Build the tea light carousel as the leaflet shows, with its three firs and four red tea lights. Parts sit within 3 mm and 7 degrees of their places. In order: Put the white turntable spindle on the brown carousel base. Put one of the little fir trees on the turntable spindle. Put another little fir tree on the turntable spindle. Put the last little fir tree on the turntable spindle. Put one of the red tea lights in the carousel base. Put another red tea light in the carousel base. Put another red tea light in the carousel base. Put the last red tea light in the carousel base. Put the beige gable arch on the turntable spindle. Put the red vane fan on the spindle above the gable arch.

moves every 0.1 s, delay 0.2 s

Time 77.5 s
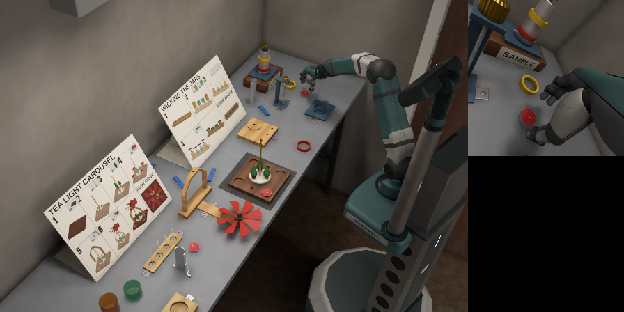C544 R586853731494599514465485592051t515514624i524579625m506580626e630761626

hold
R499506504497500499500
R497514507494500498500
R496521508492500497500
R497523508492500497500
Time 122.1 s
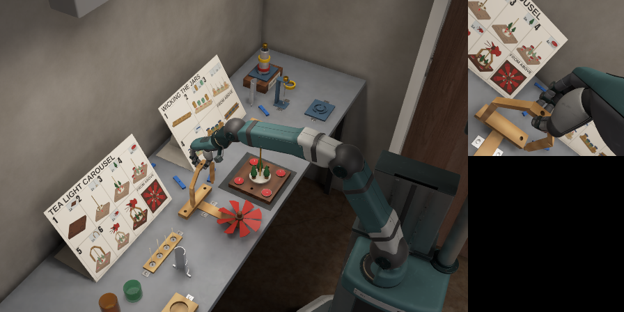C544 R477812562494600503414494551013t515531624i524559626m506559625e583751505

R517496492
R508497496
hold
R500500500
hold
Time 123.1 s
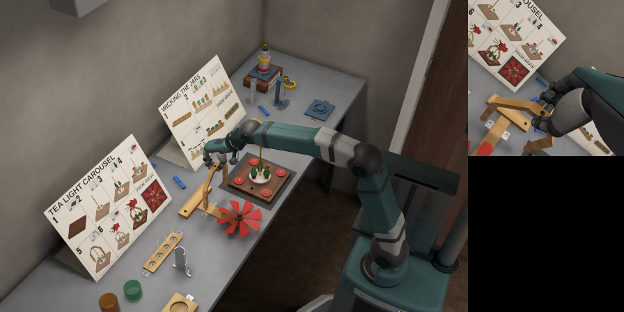C544 R486810559495600503414494551013t515531624i524559626m506559625e591747502

B446500499
B439500499
B436500500
B436500500
B439500500
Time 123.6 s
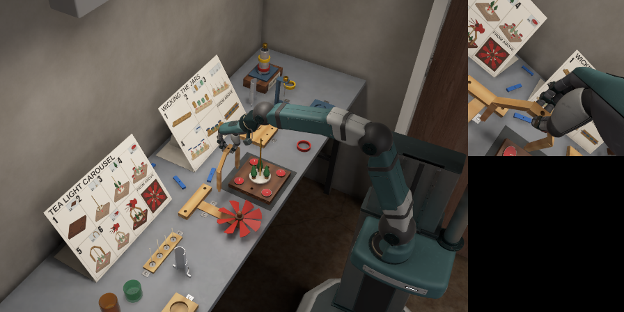C544 R500810587495600502414494551013t515531624i524559626m506559625e605747529

B445500499
B454500499
B466500499
R500500498500500500500 B479500500
R500500499
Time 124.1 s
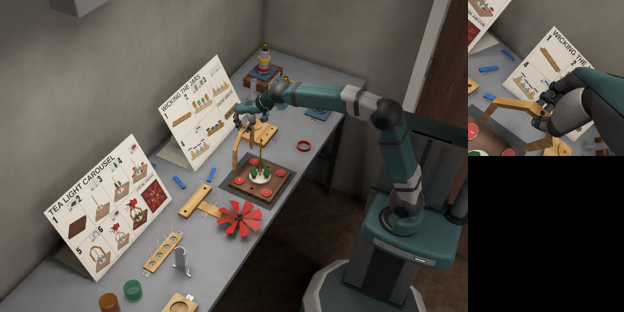C544 R512810609495600502414494551013t515531624i524559626m506559625e616747550

hold
Rm500492497
hold
hold
hold
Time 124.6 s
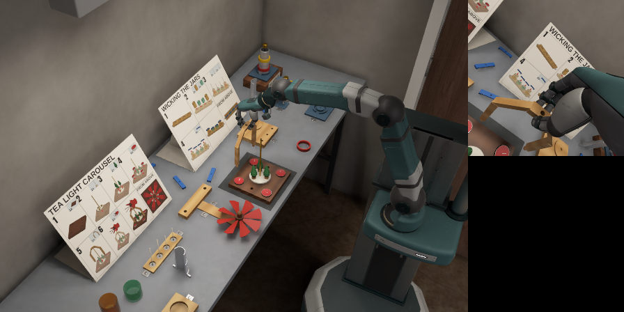C544 R513810612495600502414494551013t515531624i524559626m506559625e618747555

hold
hold
R507496494
R515494488499500500500
R524495480498501500500
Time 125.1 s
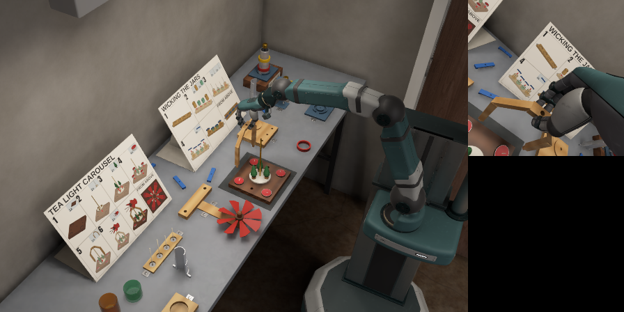C544 R514810611495600502414495551013t515531624i524559626m506559625e619746554

R528499477
R524503480
R517505486499500500500
R508504493
hold
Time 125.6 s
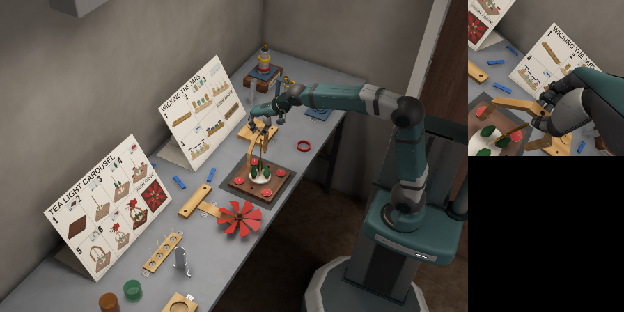C544 R526810602494600500415495552013t515531624i524559626m506559625e631742547

R500500499
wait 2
R500500500
R500501500t503518494i497490496
R501506499501499500500
R502511498501498500500
R501511498501498500500
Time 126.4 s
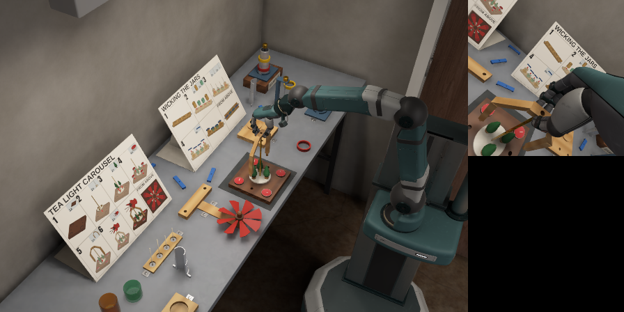C544 R526811601494600500415495552013t515531624i524559626m506559625e631742547

R500510499
R500508499
R502508497
R503506495499501500500
R503504494499501501500
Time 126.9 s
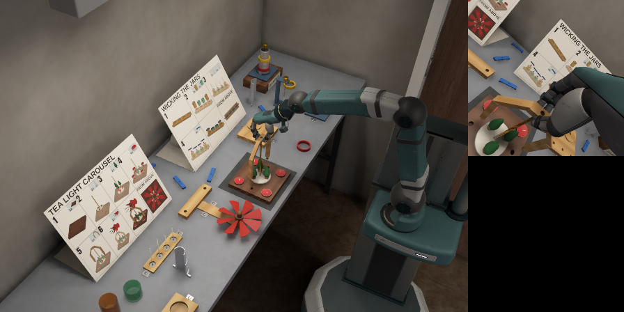C544 R527816600495600501414495550013t516531624i523559625m506559625e631742547

R503504493499501501500
R504504492
R503504492498501500500
R503504493
R501503498
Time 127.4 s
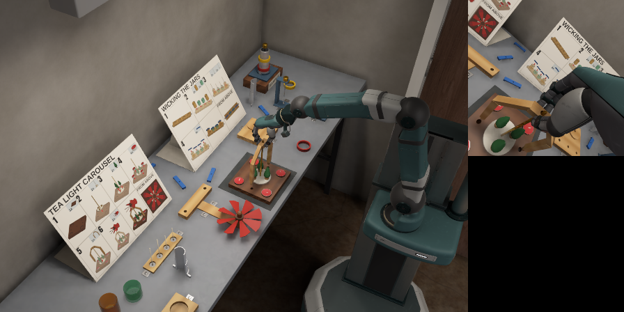C544 R528819597493600500414495551013t516531624i523559625m506559625e633741545

R499503503
R498504505
R498504506
R499502504
R499501502500500500500
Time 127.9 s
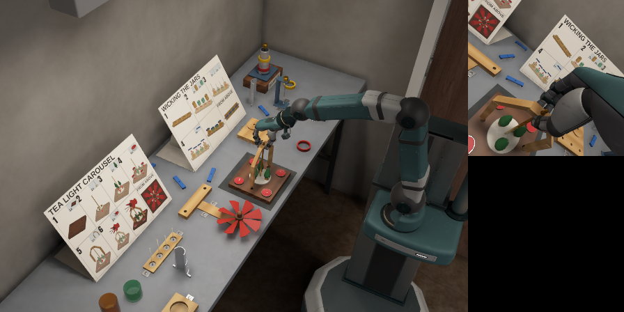C544 R529821596494600498415495552013t516531624i523559625m506559625e632741546

R500500500
hold
hold
Rt501518494i499490497
hold
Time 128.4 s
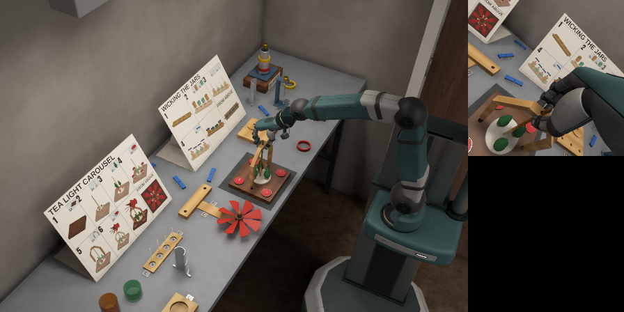C544 R528821597494600499415495552013t516531624i523559625m506559625e631742546

R500500497
R499500495500499501500
R499500493
R500500493500498500500
R500500493
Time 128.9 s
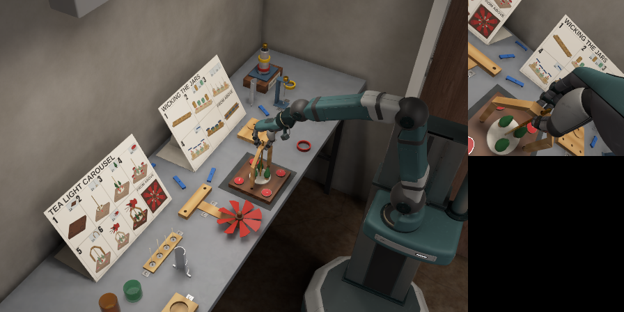C544 R528821596493600499415495552013t515531624i524559626m506559625e632742546

R499500495
R499499499
R499499504
R499500506500501500500
R499500506
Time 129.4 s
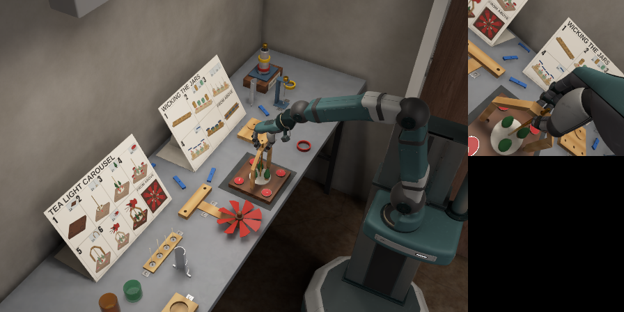C544 R528821595493600499414495551013t515531624i524559626m506559625e632741545

R499500504
hold
hold
hold
hold
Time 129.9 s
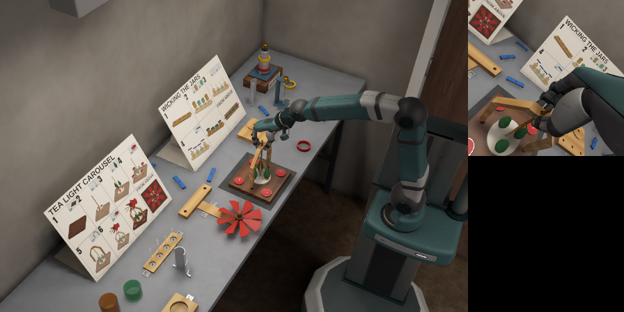C544 R527821596494600499414495551013t515531624i524559626m506559625e631742546

R501501500501499500500
R501502501
R500501501501499499500
R500501500
hold
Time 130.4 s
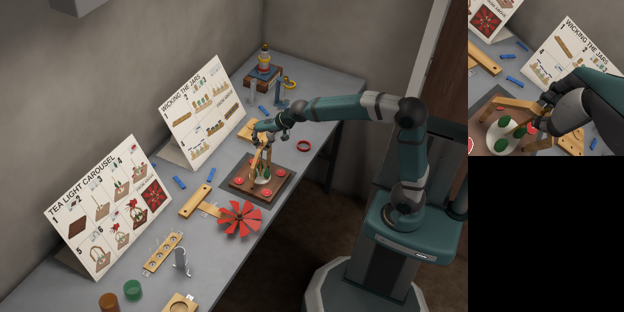C544 R528822596494600500414495550013t515531624i524559626m506559625e631742546

hold
hold
hold
R500502500
R500504500
R500504500
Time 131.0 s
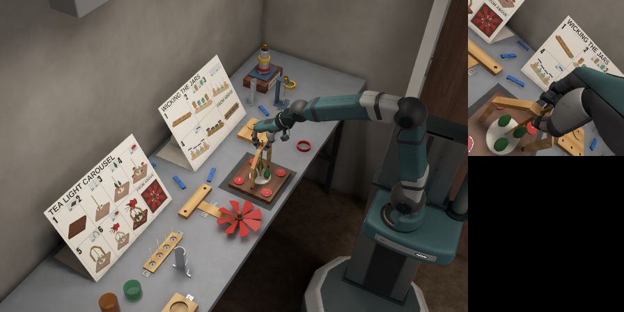C544 R528822596494600500413495550013t515531624i524559626m506559625e631742546

R500503500
R500503500
R500503500
R500503500
R500504500
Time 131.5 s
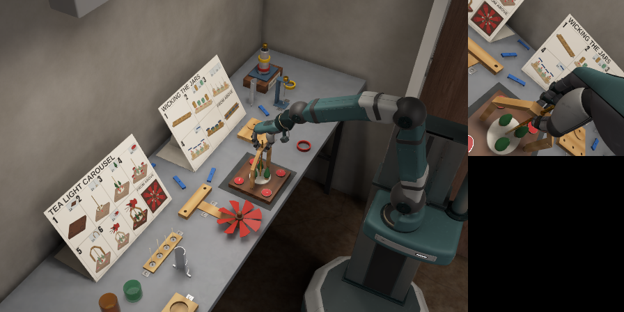C544 R528824596494600500413495550013t515531624i524559626m506559625e630742547

R500505500
R500505500
hold
hold
hold
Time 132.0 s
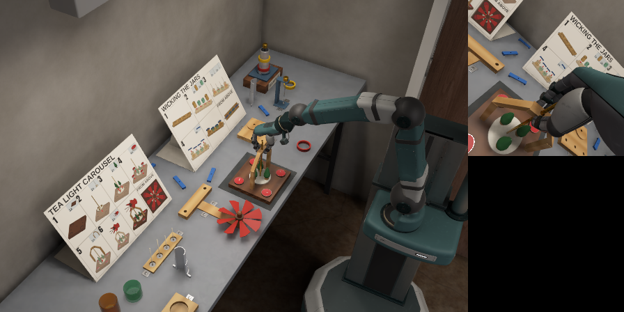C544 R528826596494600500413495550013t515531624i524559626m506559625e630742547

Rt501509497i499495498m500496498
Rt499500500i500499500m500499500
Rt500498500i500502500m500502500
Rt500497500i500505500m500504500
Rt500491500i500512500m500512500
Rt500491500i500511500m500511500
Rt500496500m500507500
Ri500502500
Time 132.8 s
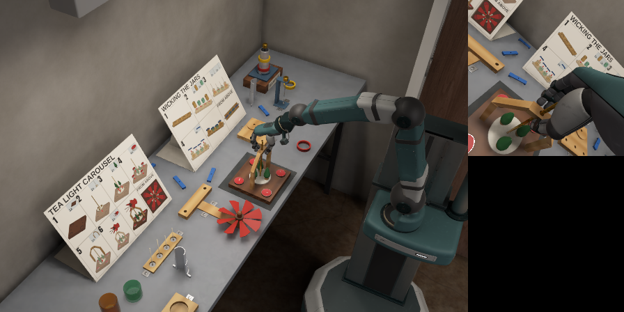C544 R528826596494600500413495550032t515522624i524570626m506569625e630742547

hold
hold
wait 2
R500499500
R500491500
R500483500
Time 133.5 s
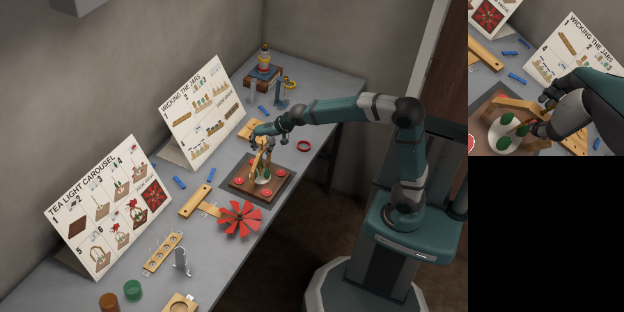C544 R528826596494600500413495550034t515522624i524572626m506571625e630742547

R500480499
R500483497501499501500
R498490490502497504500
R495498481503496506500
R492504469504493509500
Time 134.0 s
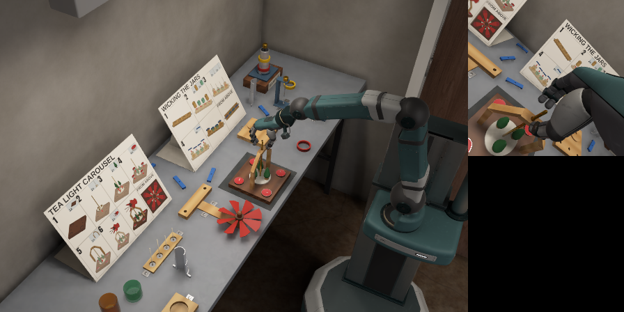C544 R527819596493600501413493549034t515522624i524572626m506571625e632741546

R490508459505490510500
R488509451505488509500
R486509448503488506500
R485511448502488504500
R485516448501488502500
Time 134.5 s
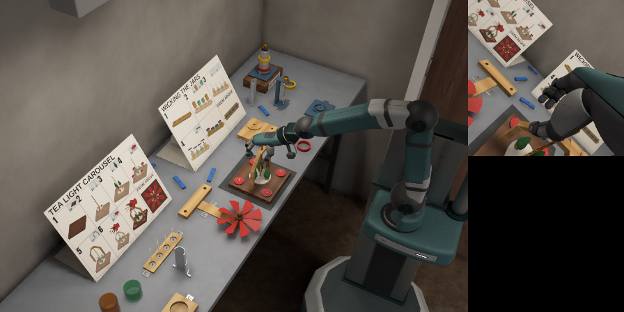C544 R521822575477597507408476531034t515522624i524572626m506571625e637740541

R486525451500489501500
R487533456500490500500
R488536462500491499500
R491535468500493499500
R494528477500495499500
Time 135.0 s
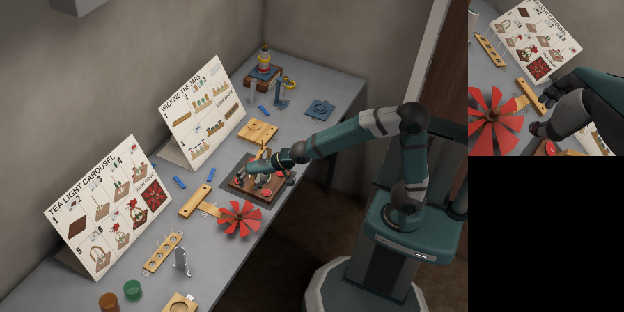C544 R514835552475597504404475513034t515522624i524572626m506571625e628742540

R496519485500497499500
R498510491
hold
R500500499
hold
